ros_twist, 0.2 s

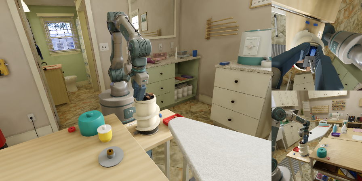R 457 -182 218, -29 9 -95, -91 30 30, 21. Camera 947 -611 481, -71 62 -34, 68 73 -9

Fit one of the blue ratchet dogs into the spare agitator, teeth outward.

twist: {linear: {x: 0.002, y: -0.003, z: 0.062}, angular: {x: 0.00, y: 0.00, z: 0.00}}
gripper: {position: 0.021}
